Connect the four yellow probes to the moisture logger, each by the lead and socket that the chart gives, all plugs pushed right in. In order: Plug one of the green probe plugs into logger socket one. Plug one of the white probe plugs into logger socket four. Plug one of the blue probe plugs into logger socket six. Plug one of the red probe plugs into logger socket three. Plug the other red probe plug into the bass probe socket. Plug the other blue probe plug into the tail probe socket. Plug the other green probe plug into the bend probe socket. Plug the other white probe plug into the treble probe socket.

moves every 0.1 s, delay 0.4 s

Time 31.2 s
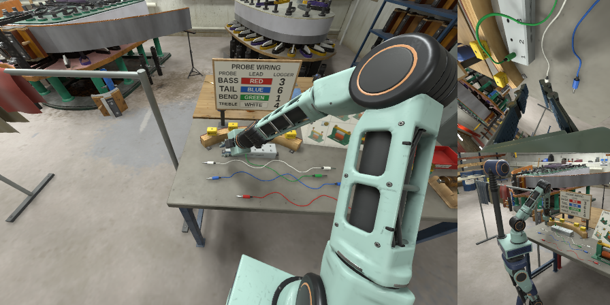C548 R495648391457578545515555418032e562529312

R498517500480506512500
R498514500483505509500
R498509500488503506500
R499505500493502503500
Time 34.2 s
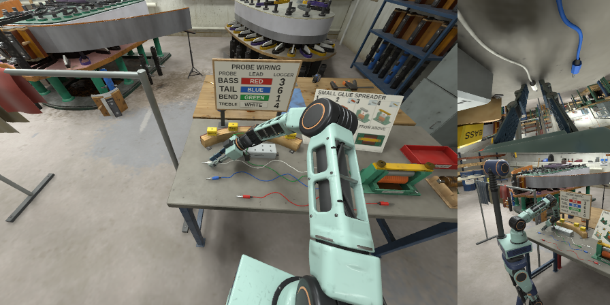C548 R479671394428569504495500400026e558563333

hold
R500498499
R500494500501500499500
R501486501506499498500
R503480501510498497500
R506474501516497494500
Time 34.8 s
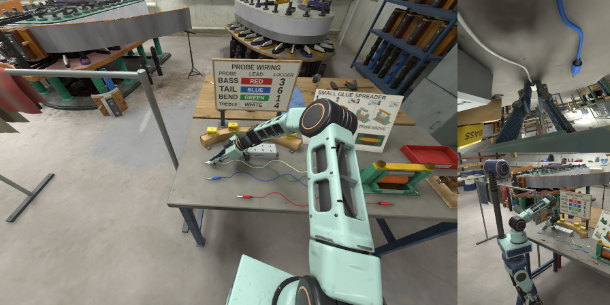C548 R479671394428569504495500400015e558563333

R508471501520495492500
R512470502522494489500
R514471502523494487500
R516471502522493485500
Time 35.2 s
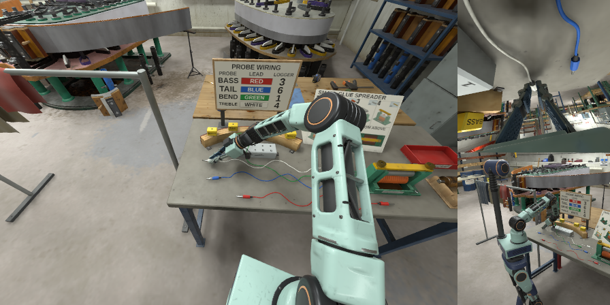C548 R480666394430571509496509400016e559556331

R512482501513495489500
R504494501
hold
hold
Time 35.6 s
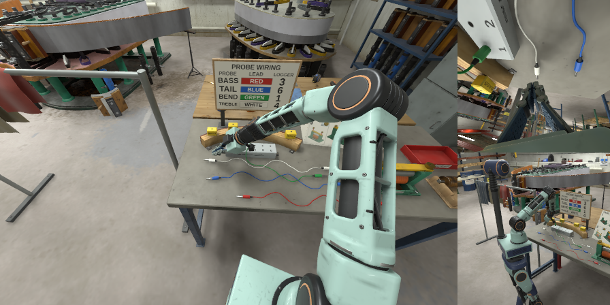C548 R485653395441575529508541409000e563541321

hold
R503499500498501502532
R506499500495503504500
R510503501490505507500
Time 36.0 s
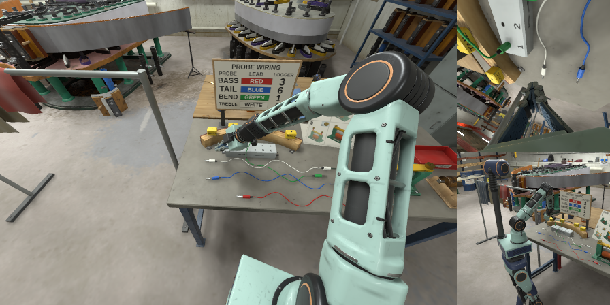C548 R488648395447577535516550415000e562534317

R512510500485507509500
R513518501481509511500
R511523500478510513500
R506524500479508512500
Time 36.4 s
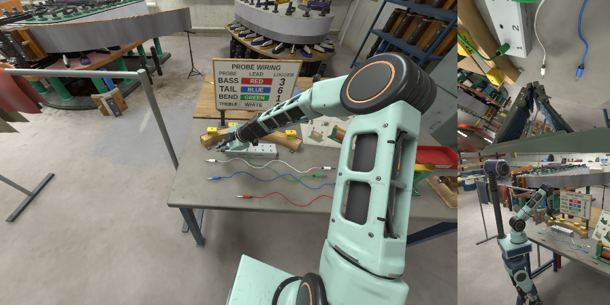C548 R489648395445576534513547413008e563535317

R503522500482507510500
R500515500488505506500
R500509500494503503500
R499504500497501501500
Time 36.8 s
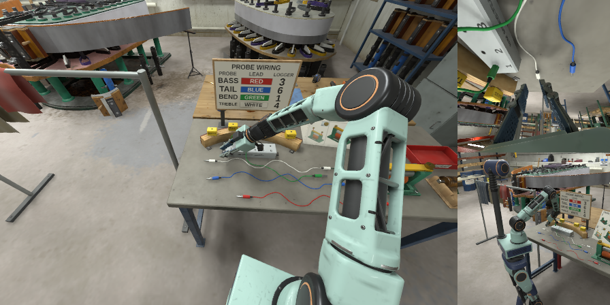C548 R494655395436574520495522403032e566543322

hold
R500500501500500500500
hold
hold
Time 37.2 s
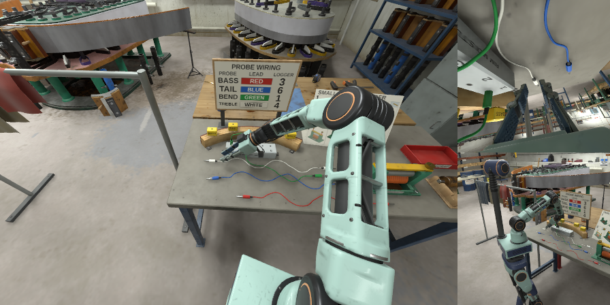C548 R495662395429570511486501401032e566553327

hold
R496502500
R492504501500499500500
R485508502500498500500
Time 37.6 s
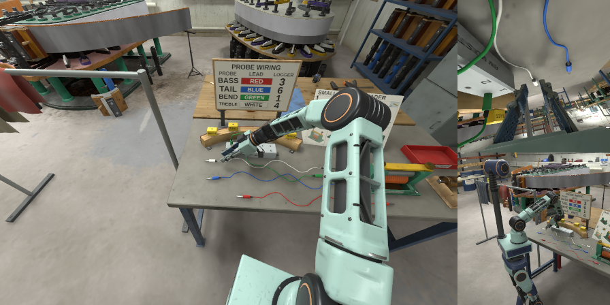C548 R495662396429570510486500401032e566554328

R480511503500498500500
R478512503500498500500
R479511502500498500500
R485510502500498500500
R491509501
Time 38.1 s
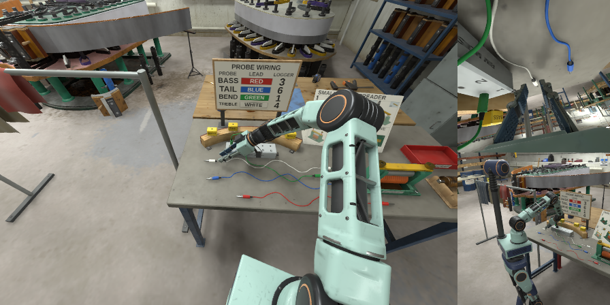C548 R491664396429570509488500401032e564556329

R495507500
R498503501
R499501500
hold
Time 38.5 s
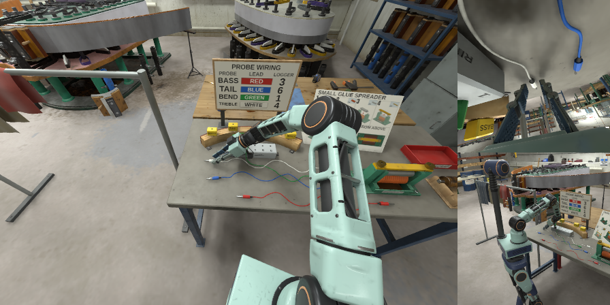C548 R483669397429570506491499400032e558561333

R500501500
R500501500500500500468
hold
hold
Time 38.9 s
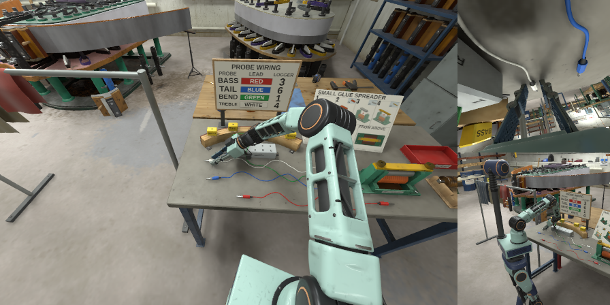C548 R481671397429570506491500400032e557563334

hold
R500501500
hold
hold
hold
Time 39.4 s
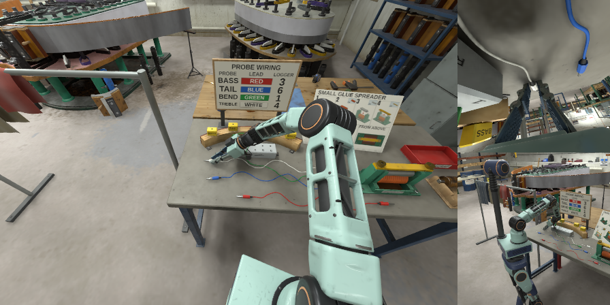C548 R481671397429570506491500400016e558563333

R500498500501500500500
R500494500502500499500
R501486501505499498500
R503480501510498497500
R506475501516496494500
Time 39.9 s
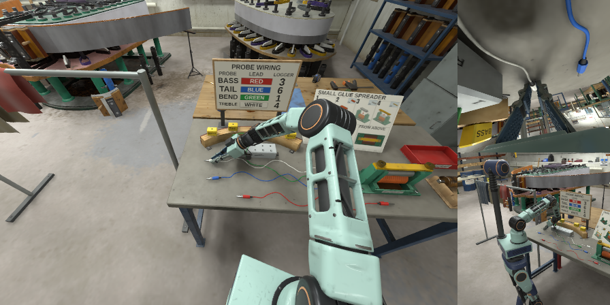C548 R481671397429570506491500400015e558563334

R507471501520495491500
R510470501521494488500
R513471501522493486500
R516471501521493484500
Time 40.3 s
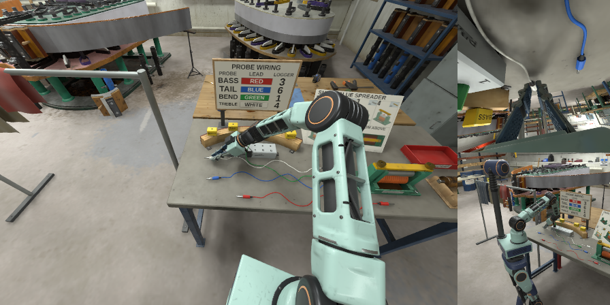C548 R482664397431571513493512401015e559557331

R518471501520492483500
R520473501519492481500
R523476501517492480500
R526477500515492478500
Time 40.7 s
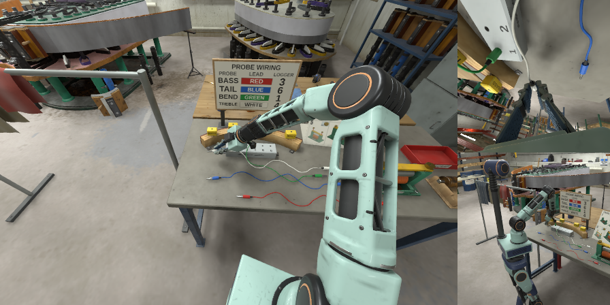C548 R487652398443576532508544410015e562541322

R528479500514491478500
R530481501513491476500
R532485502511492476500
R533487502510492475500
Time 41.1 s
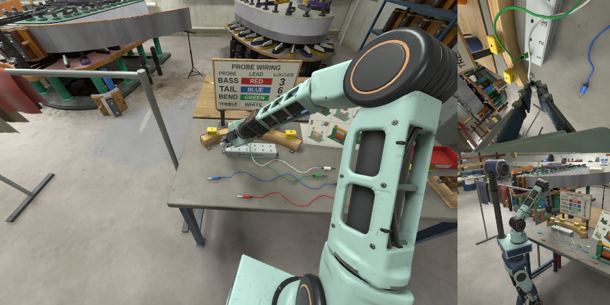C548 R497640398461578549534561428015e557526310

R534490502508493474500
R534494503506493473500
R533498505504494472500
R531506507502494472500
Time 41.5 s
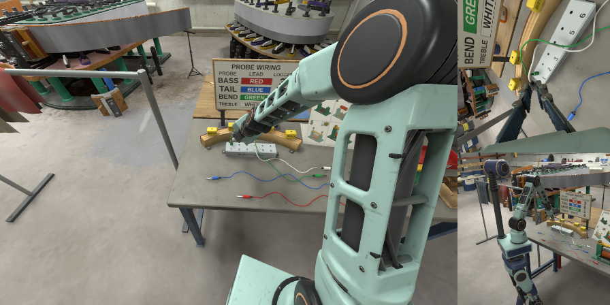C548 R511632398481578560564556447015e543515299

R526511509501495474500
R519517512500496479500
R512522514500498484500
R507526515500499490500
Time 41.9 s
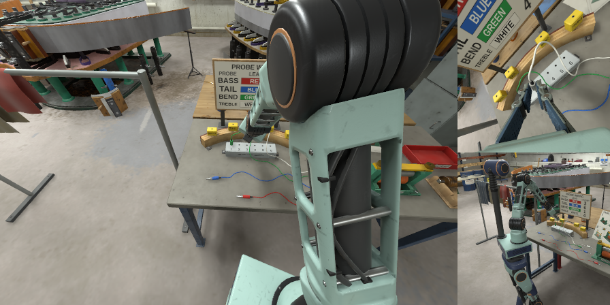C548 R525631400505575566587530460015e523514293

R503526515500499495500
R502520514
R501514512
R500507508
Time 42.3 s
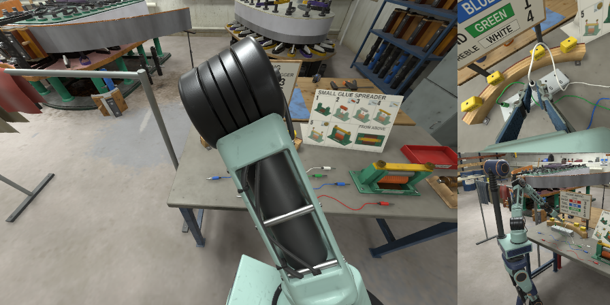C548 R532639405522572566594504465015e502526297

R500504504
R500501502
hold
hold
